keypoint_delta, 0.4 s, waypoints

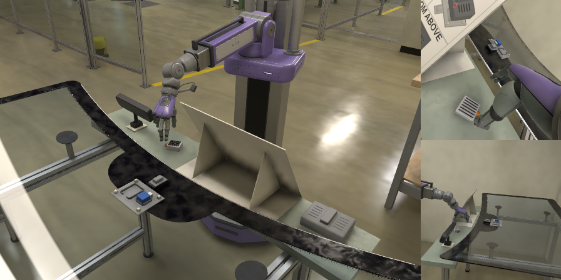R -155 715 1213, 0 100 0, -27 0 -96, 92, tips 15 -6 122, 24 100 120, 6 101 123, -9 31 78, -18 32 70. Base. Camera 808, 0 53 85, 100 -1 0

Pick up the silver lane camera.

R499501499498499496501500505t500500500i500500500m500500500r500500499l500500500 B474509500
